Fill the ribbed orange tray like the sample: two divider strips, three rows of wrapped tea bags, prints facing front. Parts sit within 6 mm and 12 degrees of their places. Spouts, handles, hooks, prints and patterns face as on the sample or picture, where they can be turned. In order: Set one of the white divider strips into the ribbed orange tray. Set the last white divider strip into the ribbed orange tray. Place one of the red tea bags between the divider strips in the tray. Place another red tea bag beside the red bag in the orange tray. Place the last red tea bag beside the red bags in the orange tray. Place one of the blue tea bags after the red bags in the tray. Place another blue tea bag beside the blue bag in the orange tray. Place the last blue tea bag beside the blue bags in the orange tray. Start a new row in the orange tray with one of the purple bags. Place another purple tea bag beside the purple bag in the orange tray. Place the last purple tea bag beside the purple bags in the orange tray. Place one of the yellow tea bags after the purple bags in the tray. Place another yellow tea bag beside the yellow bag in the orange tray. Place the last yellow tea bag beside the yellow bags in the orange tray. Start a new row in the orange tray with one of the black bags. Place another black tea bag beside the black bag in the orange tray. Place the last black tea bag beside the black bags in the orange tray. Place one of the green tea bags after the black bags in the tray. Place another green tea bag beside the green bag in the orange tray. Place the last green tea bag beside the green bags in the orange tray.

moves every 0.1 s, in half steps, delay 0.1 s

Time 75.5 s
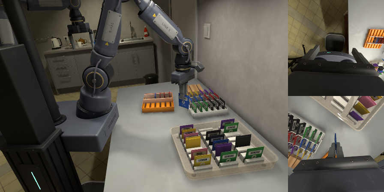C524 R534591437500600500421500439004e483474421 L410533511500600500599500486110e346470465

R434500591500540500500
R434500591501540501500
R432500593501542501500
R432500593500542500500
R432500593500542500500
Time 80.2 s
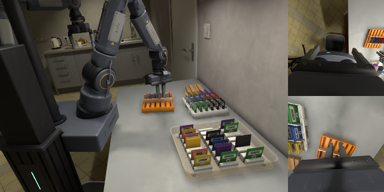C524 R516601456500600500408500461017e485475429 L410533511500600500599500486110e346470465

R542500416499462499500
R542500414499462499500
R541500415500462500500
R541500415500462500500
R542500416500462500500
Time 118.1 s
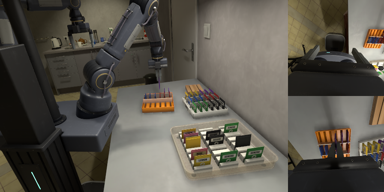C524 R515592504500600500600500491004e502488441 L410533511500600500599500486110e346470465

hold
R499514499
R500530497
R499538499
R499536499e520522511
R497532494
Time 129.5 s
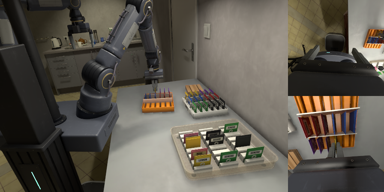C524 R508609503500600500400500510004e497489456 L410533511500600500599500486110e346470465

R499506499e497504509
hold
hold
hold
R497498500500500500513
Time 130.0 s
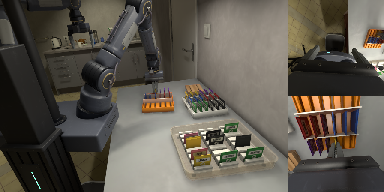C524 R508611503500600500400500510004e496490457 L410533511500600500599500486110e346470465

hold
hold
hold
hold
hold
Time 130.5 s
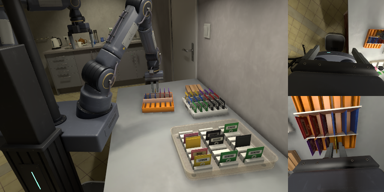C524 R508611504500600500400500510017e496490457 L410533511500600500599500486110e346470465

R498482496
R500452494500498500500e475472482
R505442472500490500500e465460467
R512456432500478500500e475460444
R518476402500468500500
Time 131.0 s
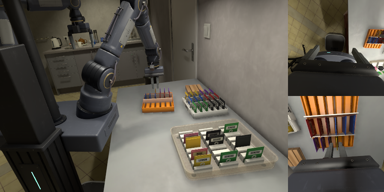C524 R510601497500600500400500501017e491483449 L410533511500600500599500486110e346470465

R520490393500464500500
R520498390500462500500
R520500390500462500500
R522500392500462500500
R520500390500462500500
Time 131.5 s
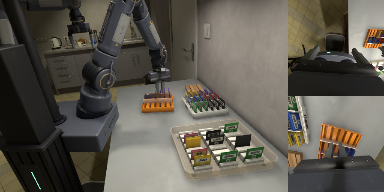C524 R515601468500600500405500468017e488477433 L410533511500600500599500486110e346470465

R519500392499462499500
R520500393499462499500
R522500392500462500500
R522500389500462500500
R522500389499462499500
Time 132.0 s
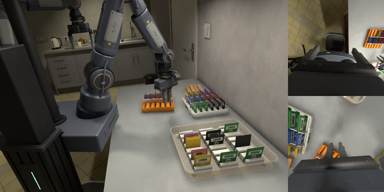C524 R521601439500600501422501438017e484475424 L410533511500600500599500486110e346470465

R520500390499462499500
R522500392500462500500
R520500393499462501500
R520500393497462500500
R520500393499462499500
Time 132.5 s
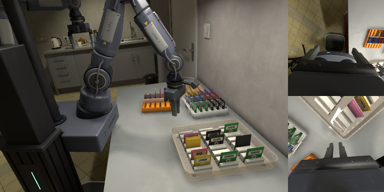C524 R527601410500600500447500415017e487476422 L410533511500600500599500486110e346470465

R520500390500460500500
R520500390500460500500e532520469
R519500392500462500500e531522461
R519500392500462500500
R520500390499462499500
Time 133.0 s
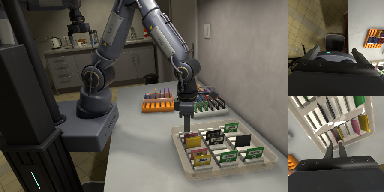C524 R533602381500600501480501402017e496482413 L410533511500600500599500486110e346470465

R520500393499462499500
R518500402499466499500
R514500420500472500500
R508498450500482500500
R504498479
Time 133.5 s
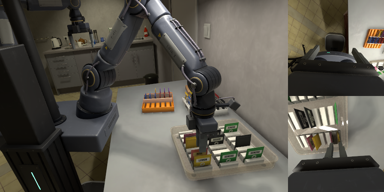C524 R537602358500600501507501400017e501490402 L410533511500600500599500486110e346470465

R500498494499498499500
hold
hold
R499524501
R499546501500500500497
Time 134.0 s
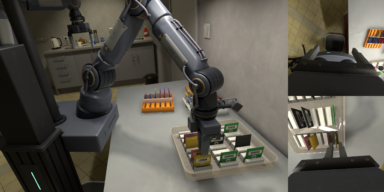C524 R537604357500600500508500400017e502491401 L410533511500600500599500486110e346470465

R497546503
R497530503
R496514502
hold
hold
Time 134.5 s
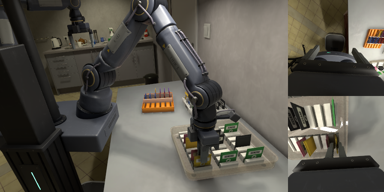C524 R537611358500600500508500400014e505494399 L410533511500600500599500486110e346470465

R497498500500502500497
hold
R500498500500500500497
hold
R499500499500500500497
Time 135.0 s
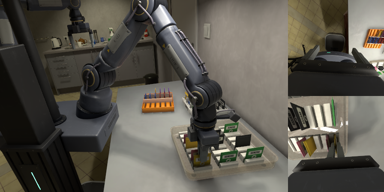C524 R537611358500600500507500400007e505494399 L410533511500600500599500486110e346470465

hold
hold
hold
hold
R497468500500500500507
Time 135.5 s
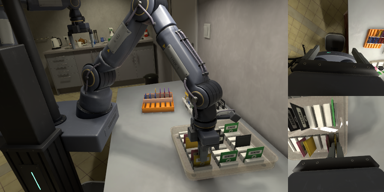C524 R537611358500600500507500400004e505494399 L410533511500600500599500486110e346470465

R497434500
R497408506
R495404517500506500500
R486428550500518500500
R476462584500528500500
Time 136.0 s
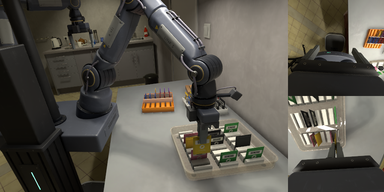C524 R536591363500600500501500400004e496483409 L410532511500600500599500486110e346470465

R471488604500534500500
R470498606501536501500
R471500607501536501500
R471500604500536500500
R470500606501538499500
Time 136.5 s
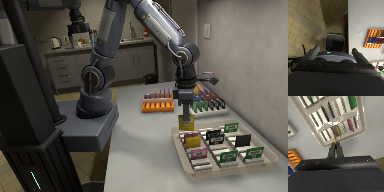C524 R529590392500600499469499405004e483474419 L410533511500600500599500486110e346470465

R468500607501538499500
R470500606501536501500
R471502607501538501500
R471502604501538499500
R471500607501538499500
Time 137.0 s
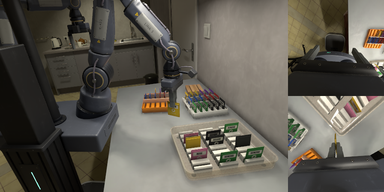C524 R522591420500600499439500421004e473470421 L410533511500600500599500486110e346470465

R471498607500538500500
R471500607501538501500
R471502604503538500500
R471502604503538500500
R471500607500538500500
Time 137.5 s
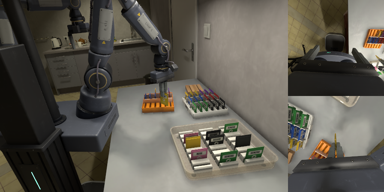C524 R515591450500600500416500446004e475471421 L410533511500600500599500486110e346470465

R471500604500538500500
R470500606503540500500
R471500604503538500500
R471500607500538500500e558530535
R472500600500536500500
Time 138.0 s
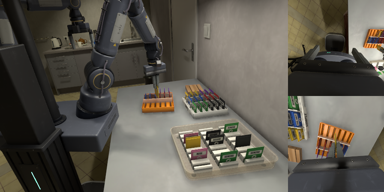C524 R507591479500600499403500478004e489477428 L410533511500600500599500486110e346470465

R477500580501530499500
R481500561501524499500
R483500553501520501500
R485500551501520501500e499506548
R486500550500518500500e471494560
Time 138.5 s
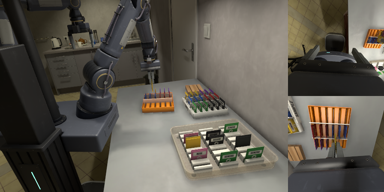C524 R503592497499600500400499500004e495482439 L410533511500600500599500486110e346470465

R485498551501518499500e456490568
R487498537501512499500e462492549
R493496516501506499500
hold
hold
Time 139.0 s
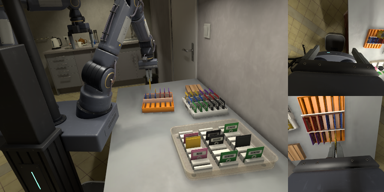C524 R501592505500600500400500510004e488480449 L410533511500600500599500486110e346470465

hold
R497514497
R497530494
R500538494
R500538497
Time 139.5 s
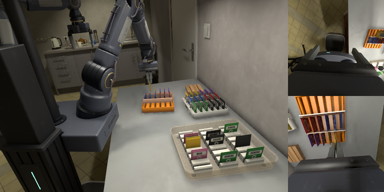C524 R501597505500600500400500510004e489482452 L410533511500600500599500486110e346470465

R498534496
R497528494e501510523
R498524496e494508524
R497526497e492510529
R497526500e495512528
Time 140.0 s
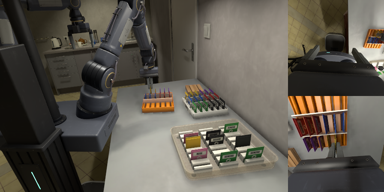C524 R501606504500600500400500510004e489485458 L410533511500600500599500486110e346470465

R497524500e497510524
R499518499e496510519
R499512499e496506516
R499504499e496504510
hold
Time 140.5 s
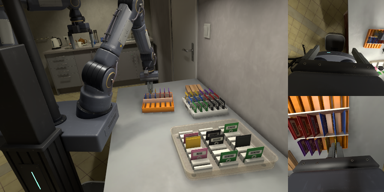C524 R501611504500600500400500510004e488487463 L410533511500600500599500486110e346470465

hold
hold
R499498499500500500513
hold
hold
hold
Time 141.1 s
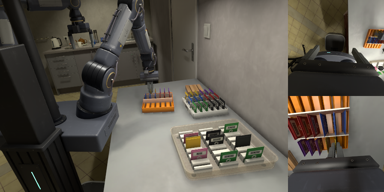C524 R501611504500600500400500510017e488487463 L410533511500600500599500486110e346470465

hold
hold
R497484497
R498456496500498500500e478476480
R505444474500490500500e470464464
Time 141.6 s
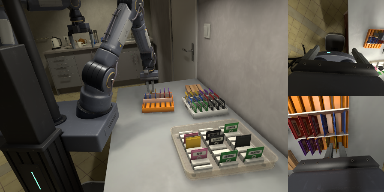C524 R501607504500600500400500509017e486484460 L410533511500600500599500486110e346470465

R514454442500476500500
R523476417500468500500
R527490407500464500500
R527498407500462500500
R524500407500462500500
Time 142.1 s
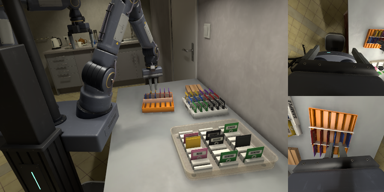C524 R507601484500600500402500481017e485478444 L410533511500600500599500486110e346470465

R524500407500464500500
R525500409499464499500
R525500409499464499500
R524500407500462500500
R524500407500462500500
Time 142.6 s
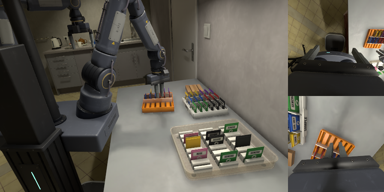C524 R514601459500600500414500449017e484475431 L410533511500600500599500486110e346470465

R525500409499462499500
R525500406499462499500
R525498406500462500500
R525498406500462500500
R527500407500462500500
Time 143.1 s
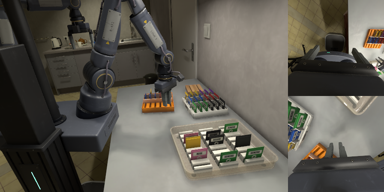C524 R520601435500600501436500423017e483474425 L410533511500600500599500486110e346470465

R525500409499462499500
R524500407499462499500
R524500407500462500500
R525502406499460501500
R524500407499460499500
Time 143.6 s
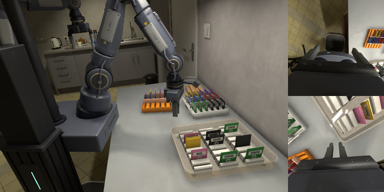C524 R527602410500600500466500406017e488477424 L410533511500600500599500486110e346470465

R524500407499460499500
R524500410500462500500e532520475
R525500406500462500500
R521500416500466500500
R517500431499472499500
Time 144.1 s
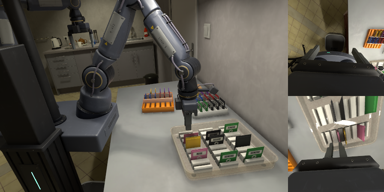C524 R534602386500600501499501400017e497482417 L410533511500600500599500486110e346470465

R510500457499482499500
R504498481
hold
hold
hold
R497522500
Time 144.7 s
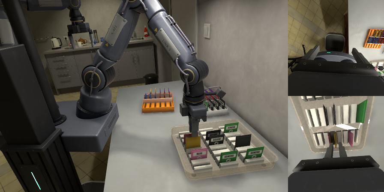C524 R536602380500600500507500400017e499484415 L410533511500600500599500486110e346470465

R497546500500500500497
R499546499
R498530496
R497514497
hold
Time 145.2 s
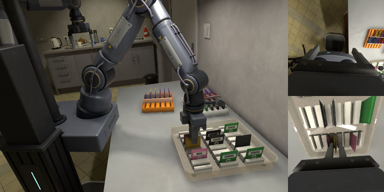C524 R535611380500600500507500400014e504489413 L410533511500600500599500486110e346470465

hold
R499498499500500500497
hold
R499498499500500500497
hold
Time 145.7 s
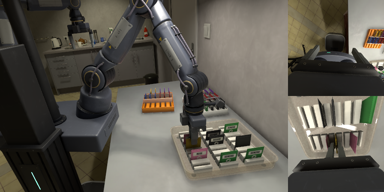C524 R535611380500600500507500400007e504489413 L410533511500600500599500486110e346470465

R497498500500500500497
hold
hold
hold
hold
R499498499500500500507
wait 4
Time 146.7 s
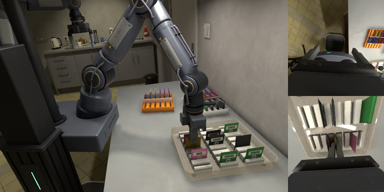C524 R535611380500600500507500400004e504489413 L410533511500600500599500486110e346470465

hold
R499466499
R499432501
R496406507500496500500
R491402519500492500500
R479432552500482500500
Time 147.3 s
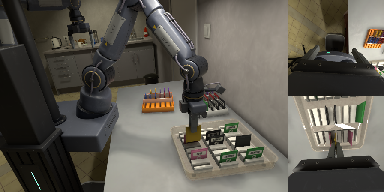C524 R535594382500600500510500401004e492479418 L410533511500600500599500486110e346470465

R468468587500472500500
R461490606500468500500
R460498607501466501500
R461502606501464501500
R463502607501464501500
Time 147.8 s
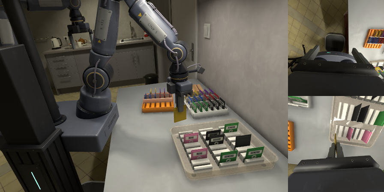C524 R526590408500600500539500408004e477472421 L410533511500600500599500486110e346470465

R461500609500466500500
R460500607500466500500
R461500603503466500500
R460502607503466500500
R461502606501466501500
